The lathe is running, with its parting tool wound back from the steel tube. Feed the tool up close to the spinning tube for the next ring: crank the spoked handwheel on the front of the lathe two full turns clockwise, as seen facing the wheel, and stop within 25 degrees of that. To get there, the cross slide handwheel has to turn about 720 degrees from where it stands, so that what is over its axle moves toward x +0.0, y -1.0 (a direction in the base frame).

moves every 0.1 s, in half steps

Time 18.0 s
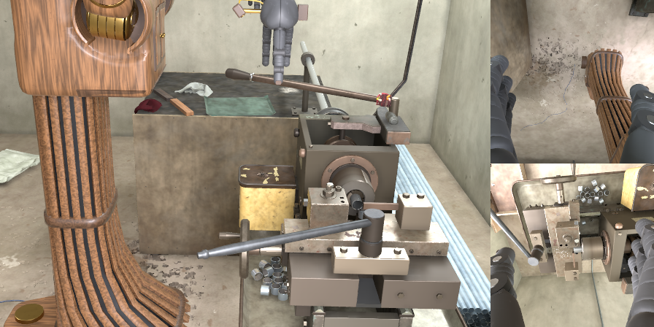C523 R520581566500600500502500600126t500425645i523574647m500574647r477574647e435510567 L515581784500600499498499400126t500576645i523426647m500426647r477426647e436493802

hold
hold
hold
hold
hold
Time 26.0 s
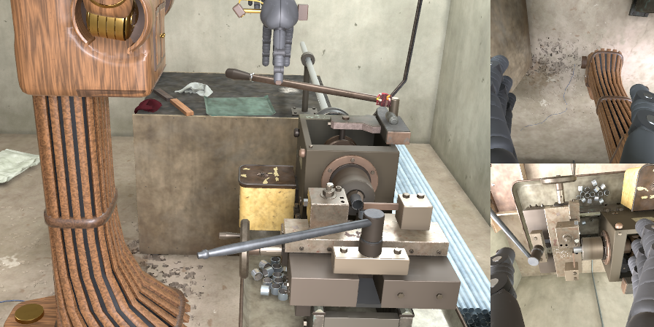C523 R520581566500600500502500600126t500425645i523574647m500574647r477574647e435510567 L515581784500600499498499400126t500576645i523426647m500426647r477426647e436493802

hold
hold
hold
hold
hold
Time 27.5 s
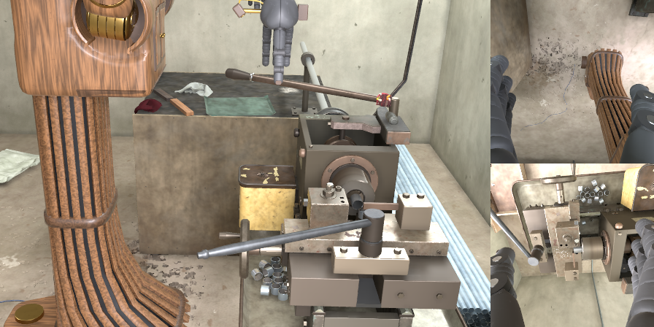C523 R520581566500600500502500600126t500425645i523574647m500574647r477574647e435510567 L515581784500600499498499400126t500576645i523426647m500426647r477426647e436493802

hold
hold
hold
hold
hold
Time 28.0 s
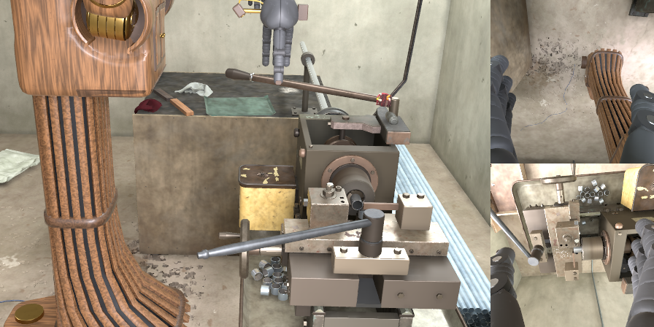C523 R520581566500600500502500600126t500425645i523574647m500574647r477574647e435510567 L515581784500600499498499400126t500576645i523426647m500426647r477426647e436493802

hold
hold
hold
hold
hold
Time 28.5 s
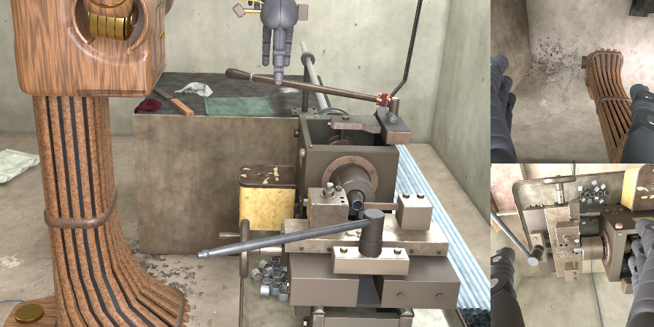C523 R520581566500600500502500600126t500425645i523574647m500574647r477574647e435510567 L515581784500600499498499400126t500576645i523426647m500426647r477426647e436493802

hold
hold
hold
hold
hold
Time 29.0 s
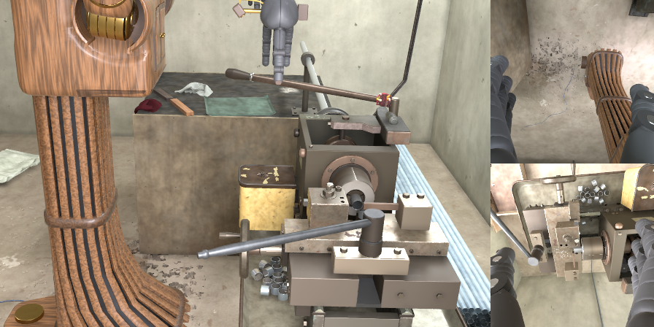C523 R520581566500600500502500600126t500425645i523574647m500574647r477574647e435510567 L515581784500600499498499400126t500576645i523426647m500426647r477426647e436493802

hold
hold
hold
R502506501506502500500t500507500i500493500m500493500r500493500
R504514502516506502500t500512500i500488500m500488500r500488500
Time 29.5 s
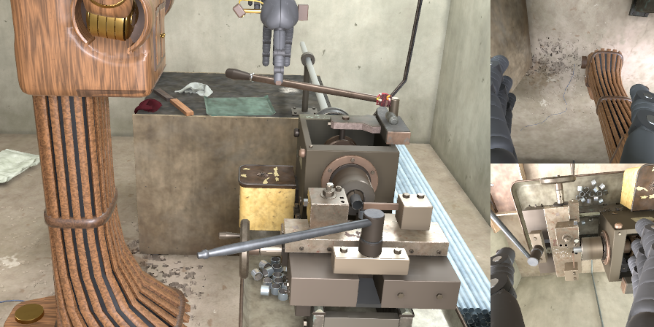C523 R520581566500600502503498600126t500426645i523572647m500572647r477572647e435510566 L515581784500600499498499400126t500576645i523426647m500426647r477426647e436493802

R506526502524510504500i500489500m500489500r500489500
R508534501530512506500t500509499i500490499m500490499r500490499
R506540502534514508500t500507499i500489499m500489499r500489499
R502542505534514508500t500506500i500489500m500489500r500489500
R498544506534512508500t500506500i500488500m500488500r500488500
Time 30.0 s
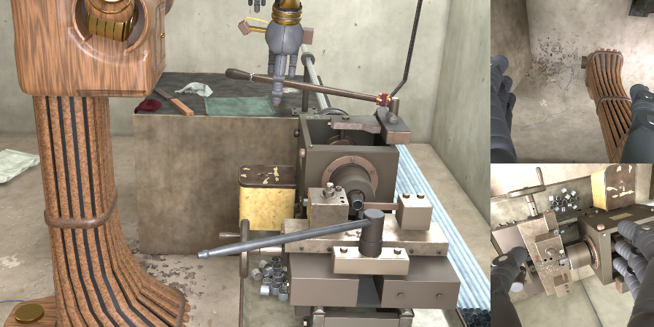C523 R522591567496595530515471595096t500440645i523554646m500554646r477554646e440519561 L515581784500600499498499400126t500576645i523426647m500426647r477426647e436493802

R493544506533512509500t500507500i500487500m500487500r500487500
R491544507533512509500t500508500i500488500m500488500r500488500
R486546507533512509500t500509500i500488500m500488500r500488500
R484546506535512510500t500510500i500488500m500488500r500488500
R482546506535512510500t500510500i500489500m500489500r500489500
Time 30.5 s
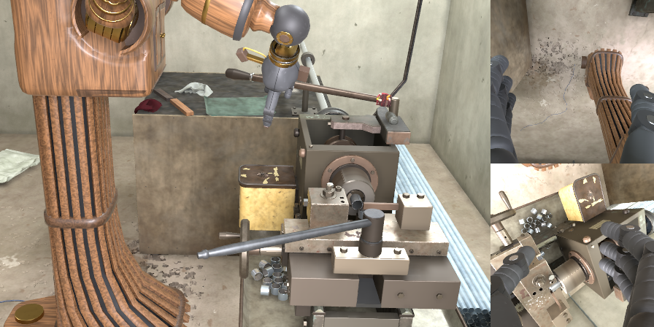C523 R519603570493580559529445578070t500450645i523537647m500537647r477537647e443531555 L515581784500600499498499400126t500576645i523426647m500426647r477426647e436493802

R478546506532512511500t500511500i500495500m500495500r500495500
R475544507532512511500t500510500i500496500m500496500r500496500
R474542506533514509500t500511500
R472544506533514509500t500511500
R468542504533514509500t500506498i500495499m500495499r500495499
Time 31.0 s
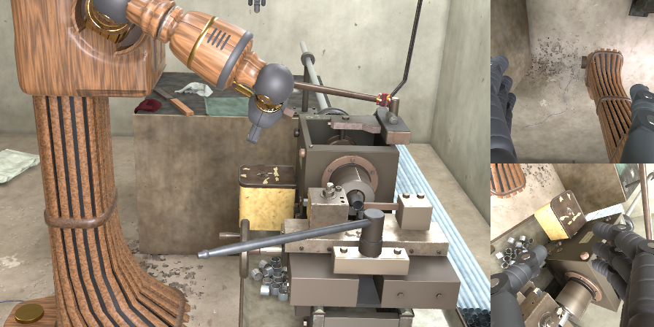C523 R512615572495557582543427553049t500464645i523530647m500530647r477530647e441546549 L515581784500600499498499400126t500576645i523426647m500426647r477426647e436493802

R466540503533514509500t500503499i500499500m500499500r500499500
R465538505531514509500t500505499i500498500m500498500r500498500
R465538505531516509500t500513498i500495499m500495499r500495499
R462536504531516509500t500502500i500499500m500499500r500499500
R461536501532518507500i500502500m500502500r500502500
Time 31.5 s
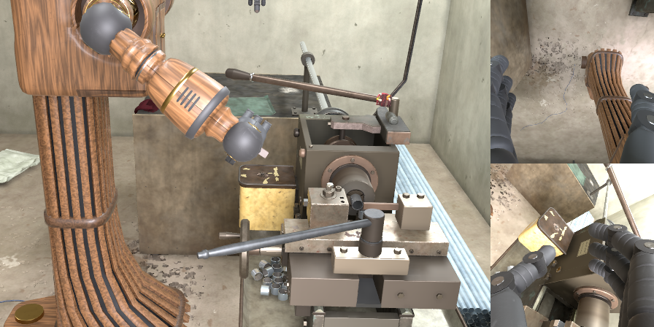C523 R504624573504533594554420526036t500472644i523526646m500526646r477526646e434560546 L515581784500600499498499400126t500576645i523426647m500426647r477426647e436493802

R461534501530520506500t500496501
R461534501529520508500e448562494
R462534502530520506500e451558499
R463534500528522505500e461544501
R465528501526522506500e478518500
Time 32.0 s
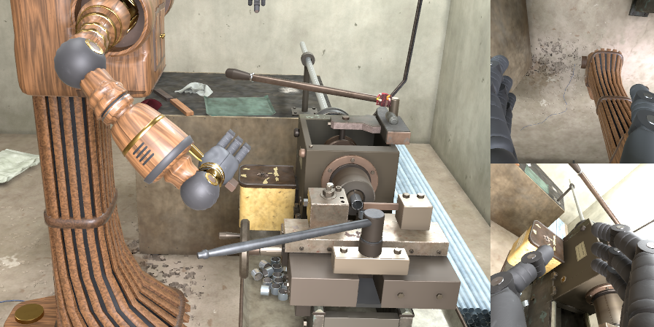C523 R493634573523503597561421488041t500470645i523529646m500529646r477529646e421576545 L515581784500600499498499400126t500576645i523426647m500426647r477426647e436494802

R466522499522520505500e503492499
R465522496522522505500e489502500
R465526496523526507500e455532505
R465528496524528506500e436544508
R466528494522528505500e439542511
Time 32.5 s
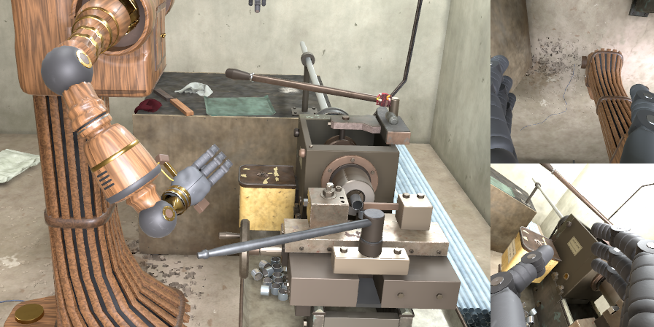C523 R484641572545484588558431457041t500470645i523529646m500529646r477529646e413581546 L515581784500600499498499400126t500576645i523426647m500426647r477426647e436493802

R467528495521528507500e442538515
R471530497520530508500e441534517
R476532496518530510500e442532519
R476530494518530510500e446530521
R479530493518530510500
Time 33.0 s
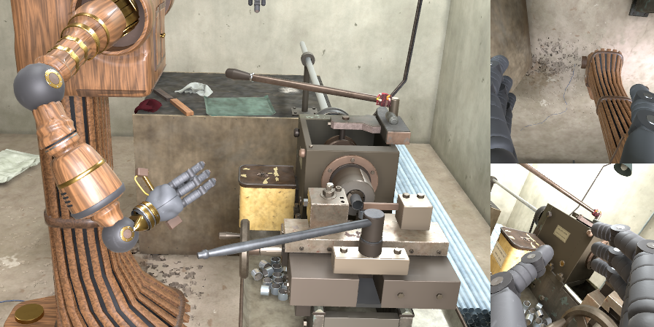C523 R477649571569474567547446430041t500470645i523529646m500529646r477529646e397591550 L515581784500600499498499400126t500576645i523426647m500426647r477426647e436493802

R483534493517532511500
R487536495516530513500
R489538495516530513500
R493540497515530515500
R497540497517528516500
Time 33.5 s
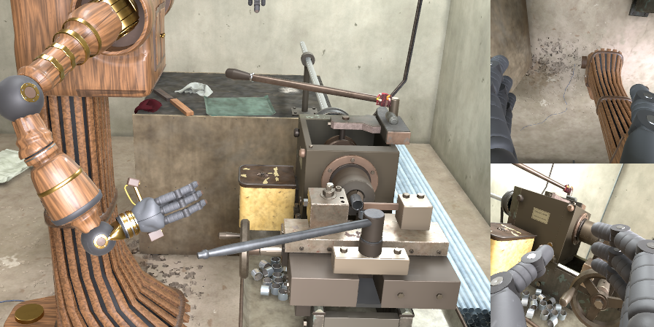C523 R474659569588474540529463412041t500470645i523529646m500529646r477529646e384599558 L515581784500600499498499400126t500576645i523426647m500426647r477426647e436493802

R500542496517528516500
R503546497518526518500
R506548500519524521500
R510550502519524521500
R513552505519524521500
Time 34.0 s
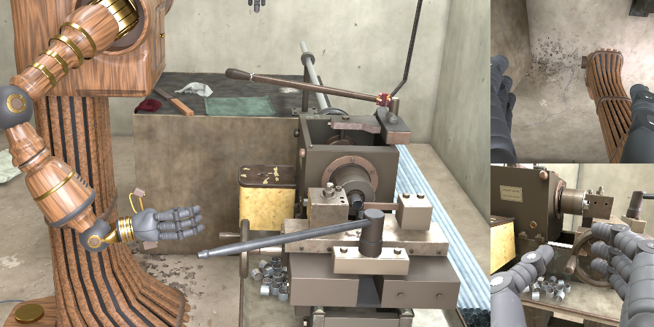C523 R475671567597484516513481403041t500470645i523529646m500529646r477529646e375607567 L515581784500600499498499400126t500576645i523426647m500426647r477426647e436493802

R516554509521522522500
R518546510520516519500
R514536508515512515500
R509522504509506510500
R504510502
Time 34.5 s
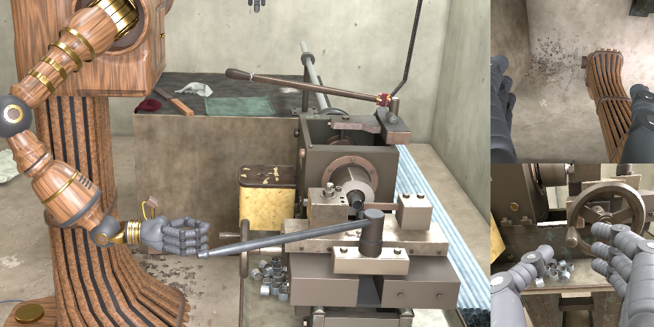C523 R479683569600499498498499400041t500470645i523529646m500529646r477529646e372614575 L515581784500600499498499400126t500576645i523426647m500426647r477426647e436493802

hold
hold
hold
hold
hold
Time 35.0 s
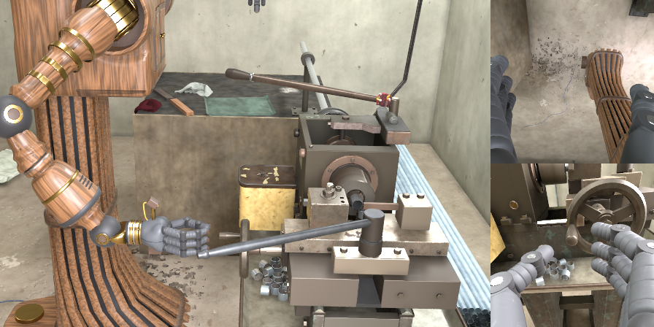C523 R480684569600500498498500400041t500470645i523529646m500529646r477529646e372614575 L515581784500600499498499400126t500576645i523426647m500426647r477426647e436493802

hold
hold
hold
hold
hold
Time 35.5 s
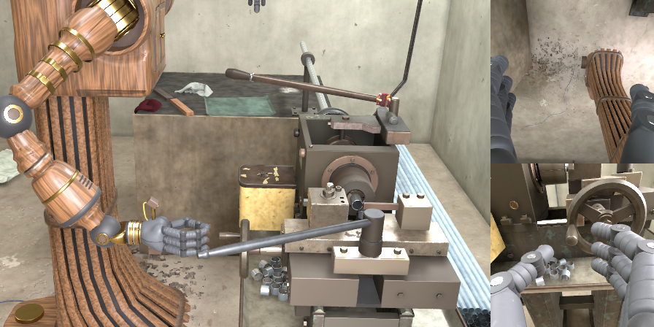C523 R480684569600500498498500400041t500470645i523529646m500529646r477529646e372614575 L515581784500600499498499400126t500576645i523426647m500426647r477426647e436493802

hold
hold
hold
hold
hold
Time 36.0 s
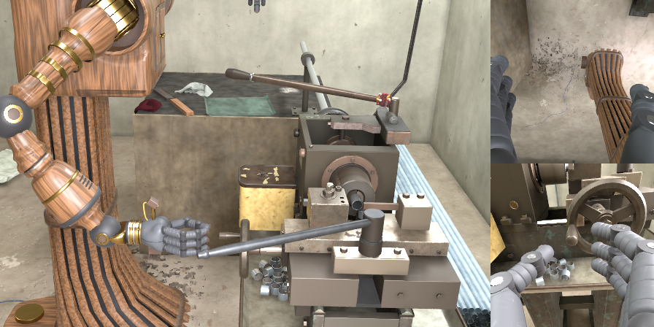C523 R480684569600500498498500400041t500470645i523529646m500529646r477529646e372614575 L515581784500600499498499400126t500576645i523426647m500426647r477426647e436493802

hold
hold
hold
hold
hold
